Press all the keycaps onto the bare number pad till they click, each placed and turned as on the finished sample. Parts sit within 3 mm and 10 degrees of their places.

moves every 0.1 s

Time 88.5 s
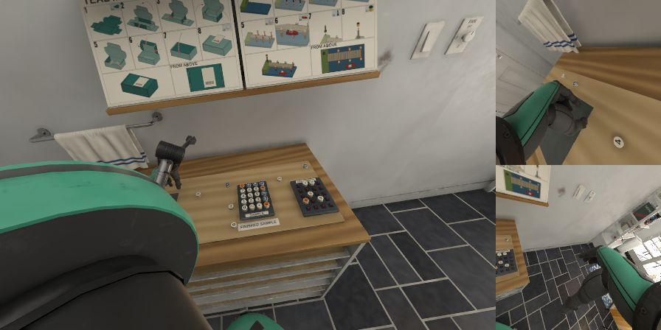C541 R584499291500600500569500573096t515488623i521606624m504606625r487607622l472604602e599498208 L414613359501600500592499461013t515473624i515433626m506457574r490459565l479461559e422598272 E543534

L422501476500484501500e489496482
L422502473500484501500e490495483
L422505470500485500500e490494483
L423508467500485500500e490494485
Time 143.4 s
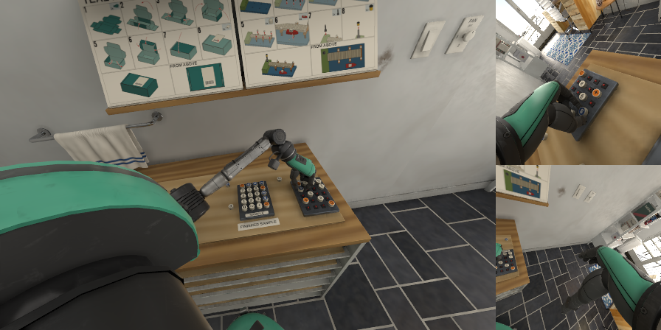C541 R584499291500600500569500573096t515488623i521606624m504606625r487607622l472604602e599498208 L539620354500600500405500532006t516468625i516438626m506456567r490459559l479460554e452586315 E543534

hold
hold
Lt501493498
Lt501491497i500507498
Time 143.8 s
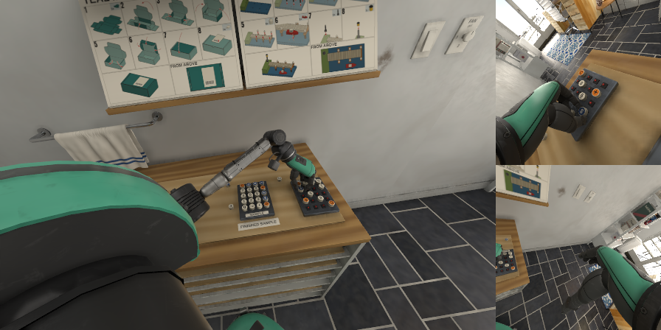C541 R584499291500600500569500573096t515488623i521606624m504606625r487607622l472604602e599498208 L539621354500600500405500532006t516468625i516439626m506456567r490459559l479460554e452586315 E543534

Lt501490497i501508498m500500499r500499499l500499499
Lt501489497i501509497m500500497r500499498
Lt501489497i501510497l500499498
Lt501488497r500499498
Lm500500499
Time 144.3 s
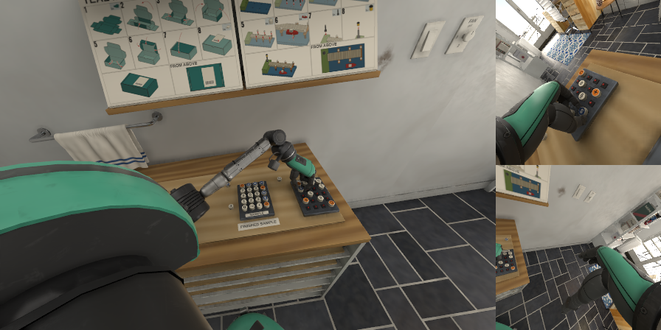C541 R584499291500600500569500573096t515488623i521606624m504606625r487607622l472604602e599498208 L539621354500600500405500532005t516467624i515439625m506455564r490457557l478459552e452586315 E543534

Lt501494499i501505499
L500500500t500500499i500501500m500500501r500501501l500500501
L500499500t500501500i500499500m500500501
Lt500502500i500498500
L500496500t500502500i500498500
L500492500t500502500i500497500
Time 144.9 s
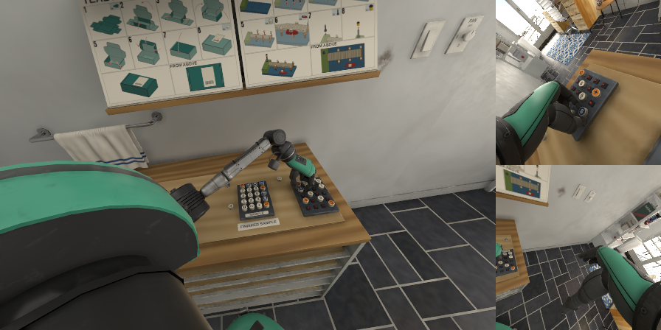C541 R584499291500600500569500573096t515488623i521606624m504606625r487607622l472604602e598498208 L539620354500600500405500532009t516470625i516437626m506455564r490458558l478459552e452586315 E543534

L498489500501500502500t500503500m500500501r500500501l500501501
L495489502502500505500t500502500i500498500m500499503r500500503l501501503
L492492504502500507500m500501507r500500504l500500503
L491496505502500506500r500500504l500499503
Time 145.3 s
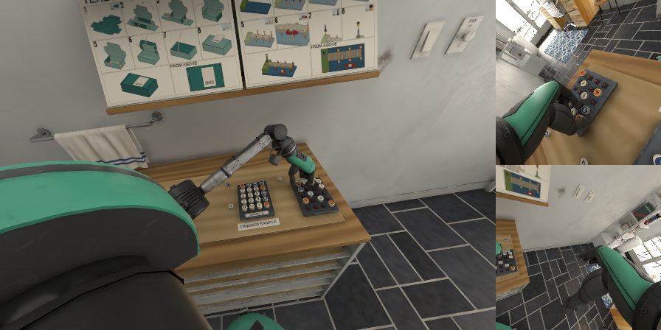C541 R584499291500600500569500573096t515488623i521606624m504606625r487607622l472604602e598498208 L537616355495600502405494532013t516472625i516434626m507455568r490458561l478460555e452584317 E543534

L493501503501500505500t499500500m500500504l500500502
L496507501m500500502r500500502
L499513500500500501500m500500502r500500502l500500501
L500517500l501500501
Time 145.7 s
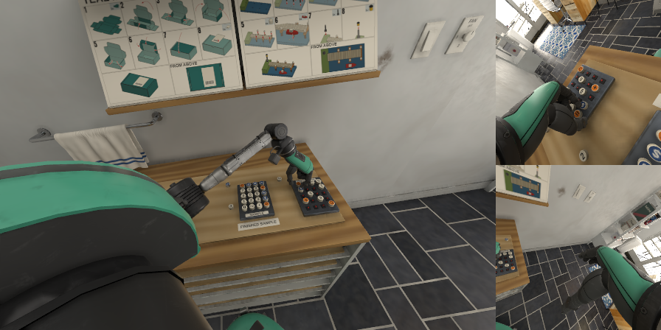C541 R584499291500600500569500573096t515488623i521606624m504606625r487607622l472604602e599498208 L536618356491600503406491532012t515473625i516436625m507456572r490458564l478459557e452583317 E543534

L498519500i499498500m500500502r500501501
L497518500i499496501r500501501
Li499494502l500501501
Li499493503r500501501
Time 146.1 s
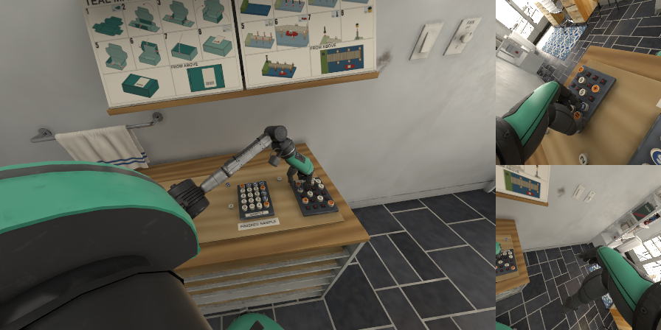C541 R584499291500600500569500573096t515488623i521606624m504606625r487607622l472604602e599498209 L536619356493600503406492532010t515473625i516439623m507456574r490459565l478460558e452584318 E543534

Li498491503
L495515501i498490503l501501501
L495507501i498489503
L495498501i498489503
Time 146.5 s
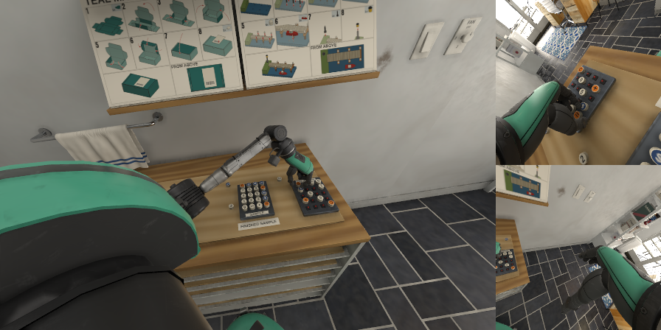C541 R584499291500600500569500573096t515488623i521606624m504606625r487607622l472604602e599498209 L536618356493600503406492532011t515473625i515436625m507456574r490460566l479461559e452584318 E543534

L494496501500499502500i498490502
L490496501500498500500i499492501
L474493502499496498500
L457490503499493495500i500502500
